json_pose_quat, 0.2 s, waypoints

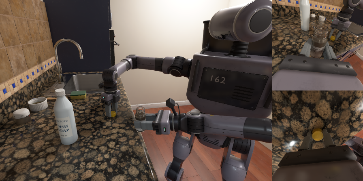R 347 -489 17, 0 0 -100, -100 2 0, 38. L 420 -272 93, 25 -95 -21, -97 -25 -1, 42. Camera 825 -37 425, -78 -49 -39, -54 84 3
{"right": {"position": [0.347, -0.489, 0.017], "rotation": [0.003, -0.702, 0.712, 0.000], "gripper": 0.038}, "left": {"position": [0.420, -0.272, 0.093], "rotation": [0.383, 0.614, -0.476, 0.500], "gripper": 0.042}}

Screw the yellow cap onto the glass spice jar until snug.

{"right": {"position": [0.347, -0.489, 0.018], "gripper": 0.000}, "left": {"position": [0.420, -0.272, 0.094], "gripper": 0.033}}
